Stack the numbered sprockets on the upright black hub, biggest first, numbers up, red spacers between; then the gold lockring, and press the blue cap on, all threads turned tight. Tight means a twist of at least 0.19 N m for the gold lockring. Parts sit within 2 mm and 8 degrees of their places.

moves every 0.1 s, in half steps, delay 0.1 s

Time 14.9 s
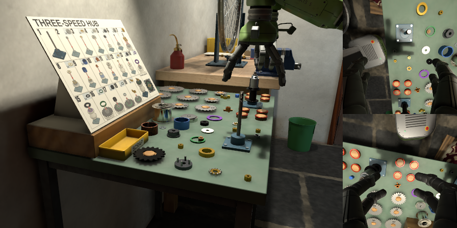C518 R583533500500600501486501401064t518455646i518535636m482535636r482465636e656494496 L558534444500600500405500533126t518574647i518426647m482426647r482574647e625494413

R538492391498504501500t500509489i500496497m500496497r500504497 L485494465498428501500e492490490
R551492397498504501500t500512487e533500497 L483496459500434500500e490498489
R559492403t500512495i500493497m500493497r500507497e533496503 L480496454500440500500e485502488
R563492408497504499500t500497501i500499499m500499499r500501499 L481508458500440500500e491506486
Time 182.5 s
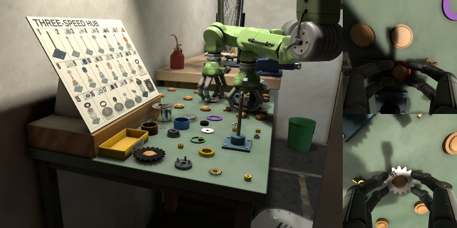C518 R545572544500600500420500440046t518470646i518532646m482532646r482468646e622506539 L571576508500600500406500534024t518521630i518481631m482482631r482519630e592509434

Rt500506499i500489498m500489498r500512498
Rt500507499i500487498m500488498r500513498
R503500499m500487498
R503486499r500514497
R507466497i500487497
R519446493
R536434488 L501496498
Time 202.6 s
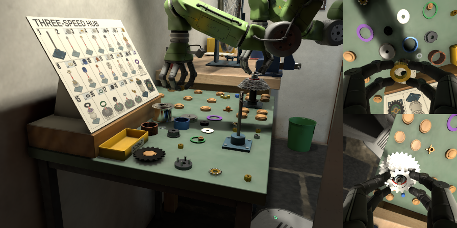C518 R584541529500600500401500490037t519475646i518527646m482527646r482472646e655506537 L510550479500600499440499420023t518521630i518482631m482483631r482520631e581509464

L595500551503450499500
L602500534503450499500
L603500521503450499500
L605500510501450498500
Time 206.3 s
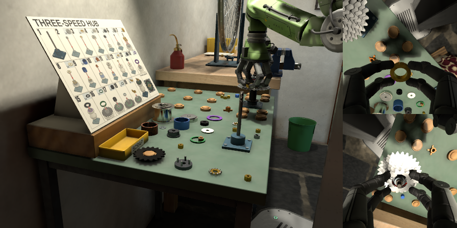C518 R584544530501600500401501487037t519475646i518527646m482527646r482472646e658500538 L571550489500600500540500408023t518521630i518482631m482483631r482520631e605502422

R500508500
R500504500
hold
hold
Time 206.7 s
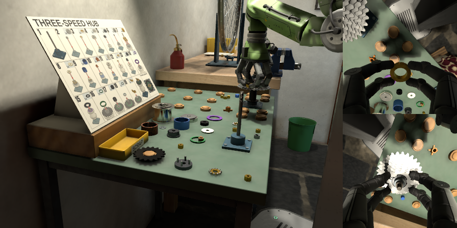C518 R584546530500600500401500488037t519474646i518527646m482527646r482472646e658501538 L571550489500600500540500408023t518521630i518482631m482483631r482520631e605502422

Rt500505498i500490497m500490497r500511497
R500502500t500499500i500497499m500498499r500503499
Rt500492501i500505500m500506500r500495500
Rt500490501i500509501m500509501r500493500
R502500501t500490501i500510501m500510501r500492500
R502496501m500506500 Lt500496499r500490495
R505480503t500499500i500502500m500502500r500497500
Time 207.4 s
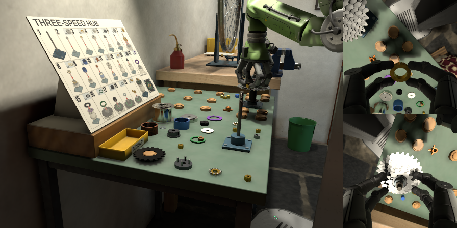C518 R584546530500600500401500487055t519465647i518535647m482535647r482466646e658501538 L571550489500600500540500408023t518521630i518482631m482483631r482520631e605502422

R511466509r500499500 L502498504
R529452526 L506494516
R546450544500500500500 L512488536
R562472559 L521482561
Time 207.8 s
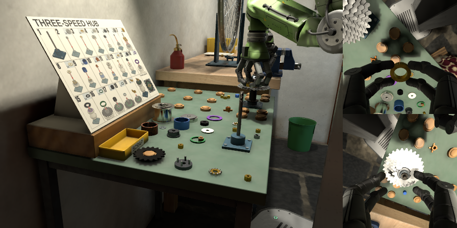C518 R588538533500600500401500487056t519464647i518536647m482536646r482464646e660498538 L571549491500600500540500408023t518521631i518482631m482483630r482520631e603503422

R573500568 L527476581
R578520571 L531472593
R578528571 L532470599
R574528566 L532472599
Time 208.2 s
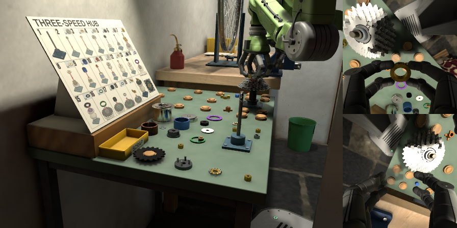C518 R603538547500600499401500487056t519464647i518536647m482536646r482464646e674494533 L577544508500600500540500408023t518521631i518482631m482483630r482520631e589509435

R567526559 L532478591
R550520544 L527490577
R533514530 L518506557
R516508515 L508518536
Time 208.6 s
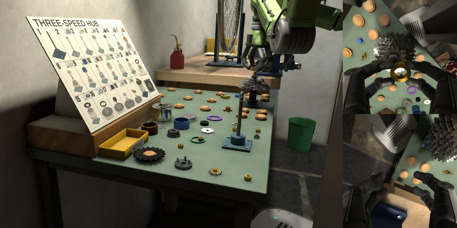C518 R615543558500600499401500487056t519464647i518536647m482536646r482464646e679493520 L583541526500600500540500408023t518521631i518482631m482483630r482520631e584506453

R506502506 L504524517
L501516506
hold
Re495542504 Le500460488
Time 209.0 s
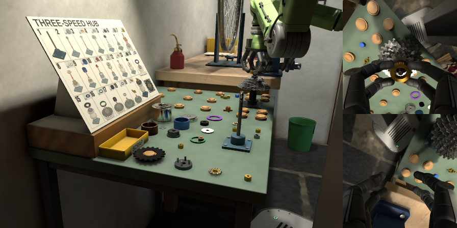C518 R616544559500600500401500487056t519464647i518536647m482536646r482464646e679493517 L584545530500600500540500408023t518521631i518482631m482483630r482520631e584510458

hold
Le499460490
Le499460490
Le499460490
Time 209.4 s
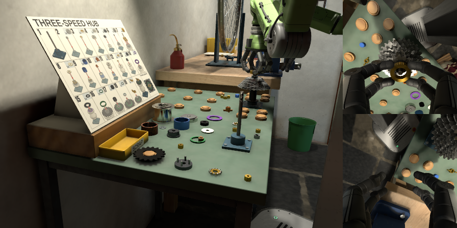C518 R616544559500600500401500487056t519464647i518536647m482536646r482464646e678498518 L584545530500600500540500408023t518521631i518482631m482483630r482520631e584510458

Le499460490
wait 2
L499500497
Le500460488
hold
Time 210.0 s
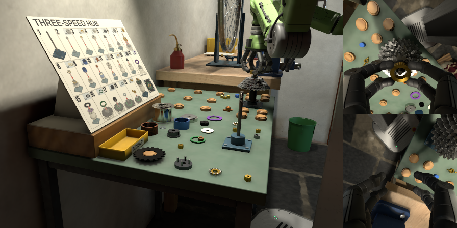C518 R616544559500600500401500487056t519464647i518536647m482536646r482464646e678498518 L584545530500600500540500408023t518521631i518482631m482483630r482520631e584510458

Le499460490
Lt500495498m500507497
hold
L500502500
L500506500
L500508500
L500510500
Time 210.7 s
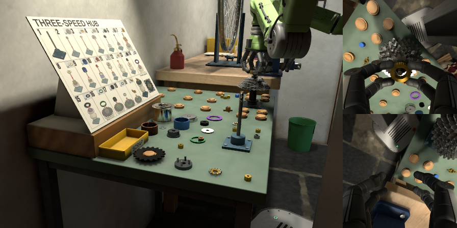C518 R616544559500600500401500487056t519464647i518536647m482536646r482464646e678498518 L584546530500600500540500408023t518521631i518482631m482483630r482520631e584510458

L498512499
L498512499
L500508500
hold
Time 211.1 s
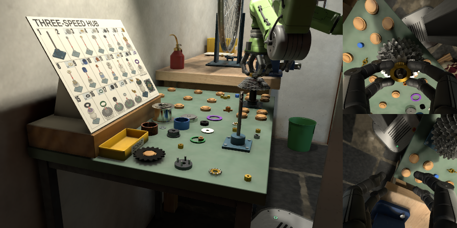C518 R616544559500600500401500487056t519464647i518536647m482536646r482464646e678498518 L584548530500600500540500408022t518521631i518482631m482483631r482520631e584511457

L500500500
hold
hold
hold
hold
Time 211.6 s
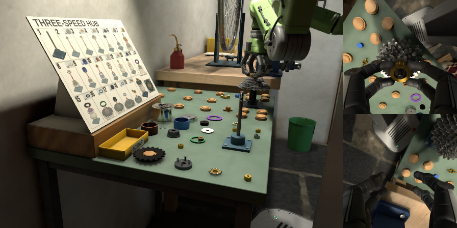C518 R616544559500600500401500487056t519464647i518536647m482536646r482464646e678498518 L584548530500600500540500408022t518521631i518482631m482483631r482520630e584511457

hold
L498500499500544500500t500495497i500510495m500509496r500488494
L500500500500588500500t500493497i500513494m500511495r500486493
L500500500500610500500i500513493r500486492
L500500500500610500500
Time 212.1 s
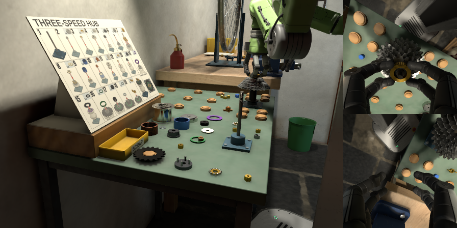C518 R616544559500600500401500487056t519464647i518536647m482536646r482464646e678498518 L584548530500600500501500400022t519520631i518482631m482483631r482520630e584510457

L500500500500610500500
L501500498500610500500
L501500498500612500500
L501500498500610500500
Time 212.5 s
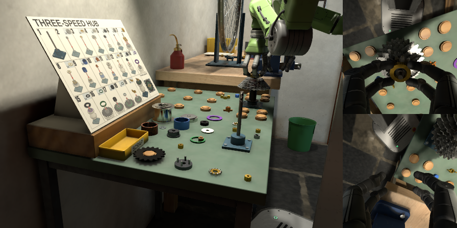C518 R616544559500600500401500487056t519464647i518536647m482536646r482464646e678498518 L584548530500600500430500429022t519520631i518482631m482483631r482520630e584508456

L499500497502610501500
L499500497502610501500
L499500497500610500500
L499500497500610500500
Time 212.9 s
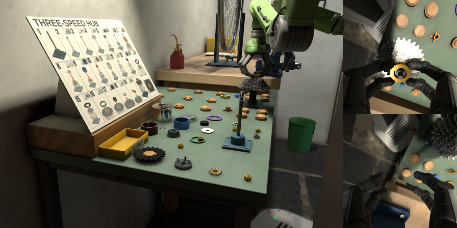C518 R616544559500600500401500487056t519464647i518536647m482536646r482464646e678498518 L584548530500600500400500500022t519520631i518482631m482483631r482519630e584505455

L499500497500610500500
L499500497500610500500
L498500499500612500500
L498500499502610501500
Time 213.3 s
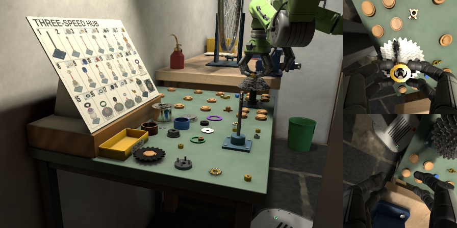C518 R616544559500600500401500487056t519464647i518536647m482536646r482464646e678498518 L584548529500600500430501572022t519520631i518482631m482483631r482519630e584502454

L498500499502610501500
L498500499500610500500
L498500499500610500500
L498500499500610500500
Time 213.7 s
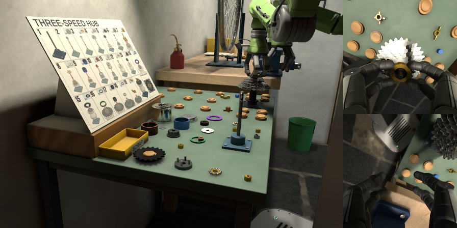C518 R616544559500600500401500487056t519464647i518536647m482536646r482464646e678498518 L584548529500600500502500600022t519520631i518482631m482483631r482519630e584499454

L498500499500610500500
L498500499501610498500
L498500499501610498500
L498500499500610500500
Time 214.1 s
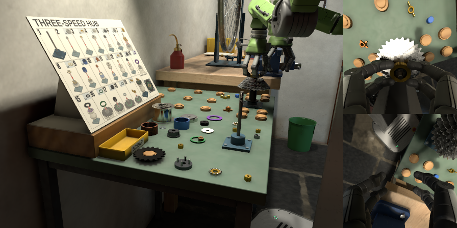C518 R616544559500600500401500487056t519464647i518536647m482536646r482464646e678498518 L584548529500600500572500569022t519520631i518482631m482483631r482520630e584495453

L498500499500610500500
L498500499500610500500e500498500
L498500499500610500500
L500500500500604500500
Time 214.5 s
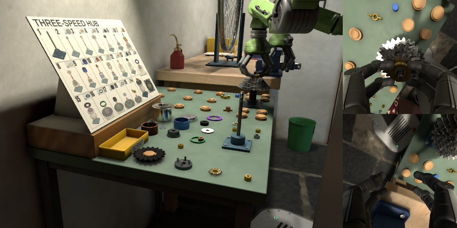C518 R616544559500600500401500487056t519464647i518536647m482536646r482464646e678498518 L584548529500600500600500497022t519520631i518482631m482483631r482520630e584493453

L498500499500568500500
hold
hold
hold
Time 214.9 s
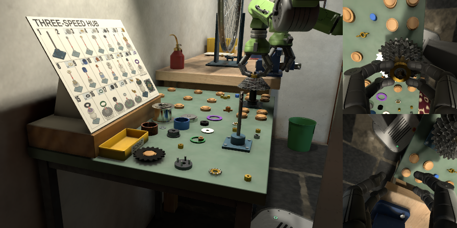C518 R616544559500600500401500487056t519464647i518536647m482536646r482464646e678498518 L584548529500600500591500458022t519520631i518482631m482483631r482520630e584491453

L498500499500496500500t500497498i500507497m500506497r500493497
L498500499500492500500t500499500i500501500m500501500r500499500
L498500499500490500500t500501500i500499500m500499500r500501500
L498500499500482500500t500502500i500498500m500498500r500502500
L500500500500448500500t500503500i500497500m500497500r500503500
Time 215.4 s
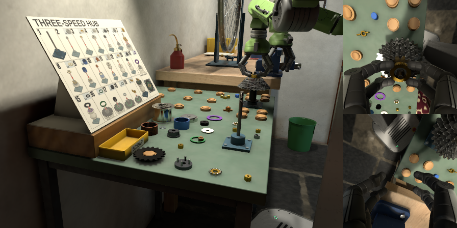C518 R616544559500600500401500487056t519464647i518536647m482536646r482464646e678498518 L584548529500600500592500462023t519521631i518482631m482483631r482520630e584492453

L500500500500410500500t500503500i500497500m500497500r500503500
L500500500500390500500i500496500m500496500r500502500
L500500500500386500500t500500499
L500498500500386500500t500499500
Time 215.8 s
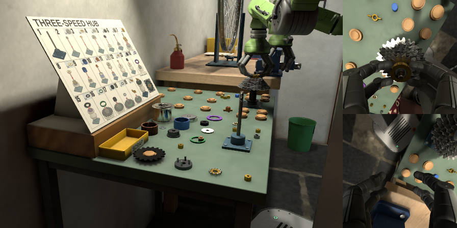C518 R616544559500600500401500487056t519464647i518536647m482536646r482464646e678498518 L584548529500600500599500515029t519524631i518478631m482479631r482523631e584494453

L501498498500386500500
L501500498500386500500
L500500500500386500500
L500500500500386500500
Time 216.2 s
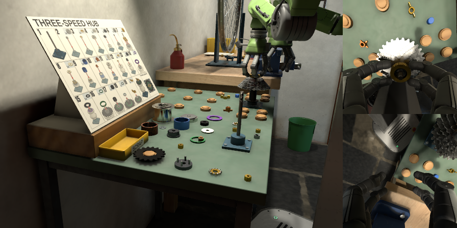C518 R616544559500600500401500487056t519464647i518536647m482536646r482464646e678498518 L584548529500600500556500583031t519523631i518477631m482477631r482523631e584498454

L500500500500386500500i500501500
L501500498500386500500
L501500498500386500500
L500500500500386500500
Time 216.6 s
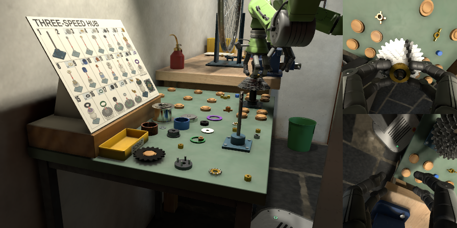C518 R616544559500600500401500487056t519464647i518536647m482536646r482464646e678498518 L584548529500600500478500598030t519523631i518477631m482477631r482523631e584502454

L500498500500386500500
L500498500500386500500
L500500500498386499500
L500500500498388499500
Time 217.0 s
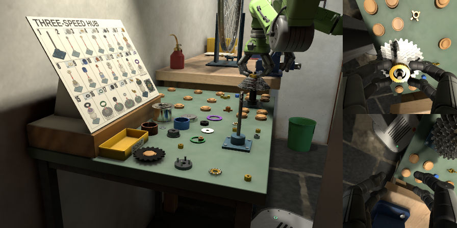C518 R616544559500600500401500487056t519464647i518536647m482536646r482464646e678498518 L584548529500600501413500550030t519523631i518477631m482477631r482523631e584506455

L501500498500386500500
L501500498500386500500
L500500500500388500500
L500500500500388500500e501504503
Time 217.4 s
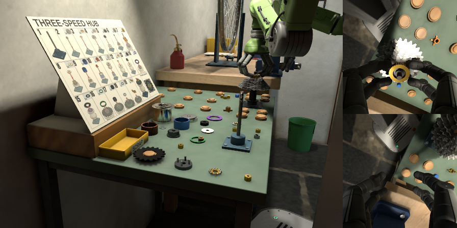C518 R616544559500600500401500487056t519464647i518536647m482536646r482464646e678498518 L584548529500600500404500471030t519523631i518477631m482477631r482523631e584509456

L500500500500386500500e500496500
L501500498500386500500
L501500498500386500500
L500500500500386500500
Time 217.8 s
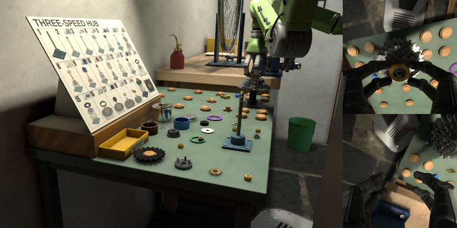C518 R616544559500600500401500487056t519464647i518536647m482536646r482464646e678498518 L584548529500600500455500411030t519523631i518477631m482477631r482523631e584510456

L500498500501386498500
L500498500500386500500
L500500500500386500500
L500500500500388500500
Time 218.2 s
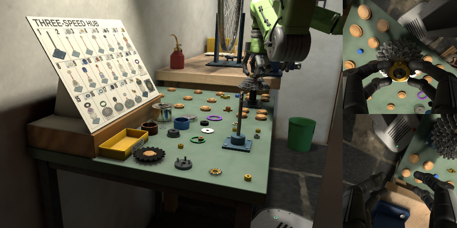C518 R616544559500600500401500487056t519464647i518536647m482536646r482464646e678498518 L584548529500600500535500406030t519523631i518477631m482477631r482523631e584512457

L501500498500394500500
L499500497500432500500
L499500497500474500500
hold
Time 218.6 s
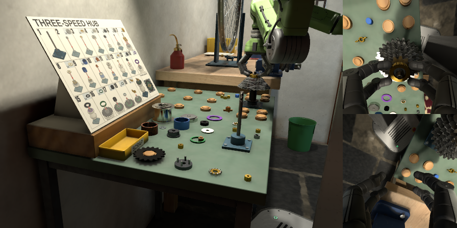C518 R616544559500600500401500487056t519464647i518536647m482536646r482464646e678498518 L584548529500600500587500450030t519523631i518477631m482477631r482523631e584514458

hold
L500500500500504500500t500497500i500503500m500503500r500497500
L500500500500516500500t500495500i500505500m500505500r500495500
L500500500500552500500i500505500m500505500
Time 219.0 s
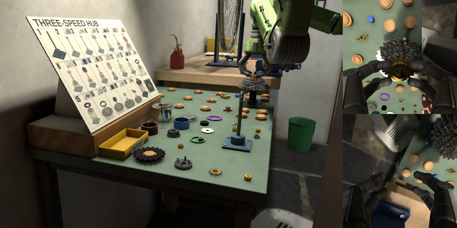C518 R616544559500600500401500487056t519464647i518536647m482536646r482464646e678498518 L584548529500600500588500452029t519523631i518478631m482478631r482523630e584514458

L501500498500590500500t500497500i500505500m500505500r500495500
L501500498500610500500t500502500i500500499m500501500r500495500
L501500498500614500500t500500499i500503498m500503498r500497499
L501500498500614500500t500497497i500508495m500508495r500493496
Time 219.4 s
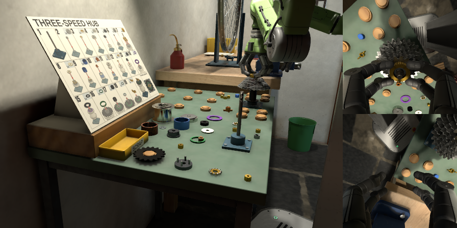C518 R616544559500600500401500487056t519464647i518536647m482536646r482464646e678498518 L584548529500600500550500413021t519519631i518481631m482482631r482519631e584512457

L500500500500616500500t500493496i500514493m500513493r500489493
L501500498500614500500r500488493
L501498498500614500500
L501498498500614500500
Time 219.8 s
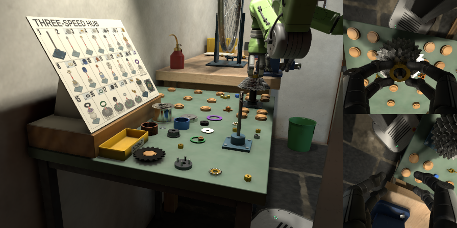C518 R616544559500600500401500487056t519464647i518536647m482536646r482464646e678498518 L584548530500600500470500405022t519519630i518481630m482482631r482518631e584510457

L501498498500614500500
L499498497500614500500
L499498497500614500500
L499498497500616500500
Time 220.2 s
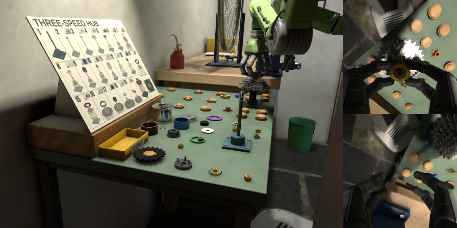C518 R616544559500600500401500487056t519464647i518536647m482536646r482464646e678498518 L584548530500600500410500457021t519519630i518481631m482482631r482518631e584507456

L499498497500616500500
L499498497501614498500
L499498497503614499500
L499498497502614501500
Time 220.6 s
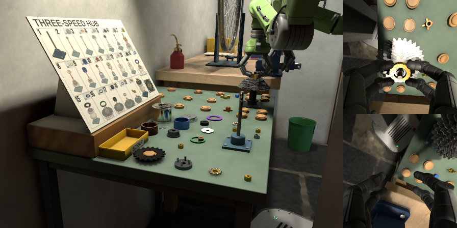C518 R616544559500600500401500487056t519464647i518536647m482536646r482464646e678498518 L584548530500600499407500537021t519519630i518481631m482482631r482518631e584504455

L499498497500616500500
L498498499500616500500
L498498499500614500500
L498498499502614501500
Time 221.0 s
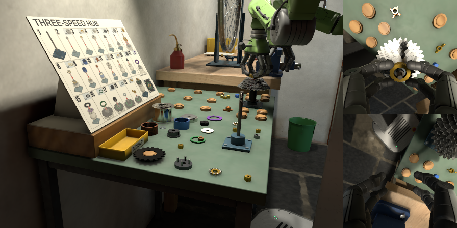C518 R616544559500600500401500487056t519464647i518536647m482536646r482464646e678498518 L584548529500600500464501593021t519519630i518481631m482482631r482518631e584500454

L498498499501614498500
L498498499500614500500
L498498499500614500500
L500498500500616500500
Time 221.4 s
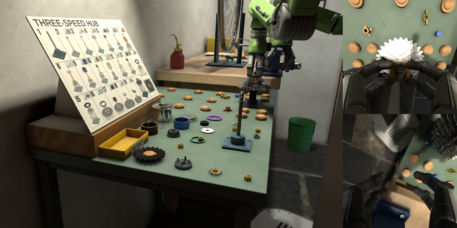C518 R616544559500600500401500487056t519464647i518536647m482536646r482464646e678498518 L584548529500600500544500590021t519519630i518481631m482483631r482518631e584497454

L500498500501616498500
L500498500501614498500
L500498500500614500500e501494498
L500498500500614500500
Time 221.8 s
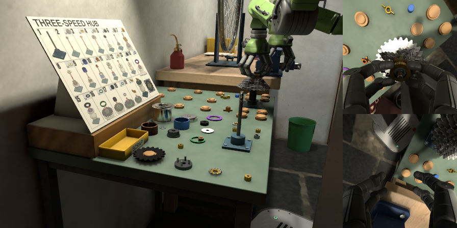C518 R616544559500600500401500487056t519464647i518536647m482536646r482464646e678498518 L584548529500600500596500529021t519519630i518481631m482483631r482518631e584493453

L500498500500608500500
L501498498500570500500
L501498498500528500500
Lt499495497i500512494m500510494r500489494
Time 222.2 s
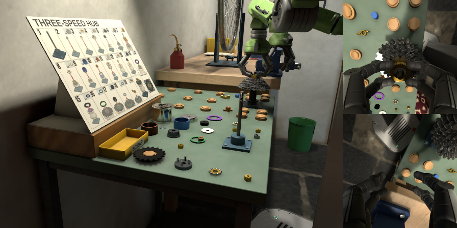C518 R616544559500600500401500487056t519464647i518536647m482536646r482464646e678498518 L584548529500600500592500460021t519519630i518481631m482483631r482518631e584492453

Lt499496498i500510495m500509495r500490495
Lr500491495
Lt500495497i500511494m500511494r500490494
L501498498500498500500t500497499i500506498m500506498r500495498
